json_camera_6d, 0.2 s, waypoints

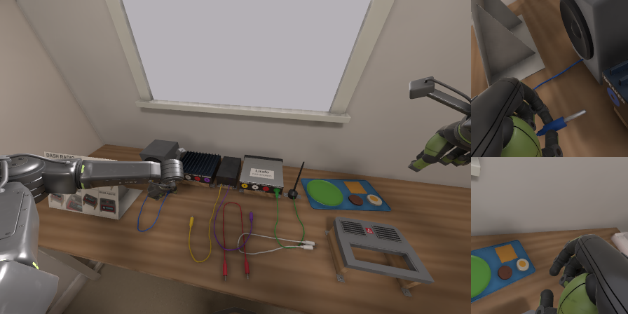R 421 16 367, 0 67 74, 82 -42 38, 10, tips 17 29 107, 17 65 108, 6 43 74, -10 40 66, -22 39 59. L -275 149 651, 9 62 78, 98 6 -16, 2, tips 18 -33 107, 19 -54 109, 7 -45 62, -10 -43 56, -22 -41 51. Base. Head 11 38. Camera 1272, 0 -79 -62
{"right": {"position": [0.421, 0.016, 0.367], "rotation": [-0.570, -0.609, 0.551, 0.821, -0.421, 0.385], "gripper": 0.010, "thumb": [0.017, 0.029, 0.107], "index": [0.017, 0.065, 0.108], "middle": [0.006, 0.043, 0.074], "ring": [-0.010, 0.040, 0.066], "little": [-0.022, 0.039, 0.059]}, "left": {"position": [-0.275, 0.149, 0.651], "rotation": [0.150, -0.780, 0.607, 0.985, 0.062, -0.163], "gripper": 0.002, "thumb": [0.018, -0.033, 0.107], "index": [0.019, -0.054, 0.109], "middle": [0.007, -0.045, 0.062], "ring": [-0.010, -0.043, 0.056], "little": [-0.022, -0.041, 0.051]}, "base": [0.000, 0.000, 0.000], "head": [0.196, 0.661]}

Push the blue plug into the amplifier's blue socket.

{"right": {"position": [0.421, 0.016, 0.367], "rotation": [-0.570, -0.610, 0.550, 0.821, -0.421, 0.385], "gripper": 0.010, "thumb": [0.017, 0.029, 0.107], "index": [0.017, 0.064, 0.108], "middle": [0.006, 0.043, 0.073], "ring": [-0.010, 0.040, 0.066], "little": [-0.021, 0.039, 0.059]}, "left": {"position": [-0.275, 0.149, 0.651], "rotation": [0.149, -0.782, 0.606, 0.985, 0.062, -0.162], "gripper": 0.000, "thumb": [0.018, -0.039, 0.102], "index": [0.022, -0.040, 0.100], "middle": [0.007, -0.045, 0.063], "ring": [-0.011, -0.043, 0.056], "little": [-0.021, -0.041, 0.051]}, "base": [0.000, 0.000, 0.000], "head": [0.195, 0.661]}
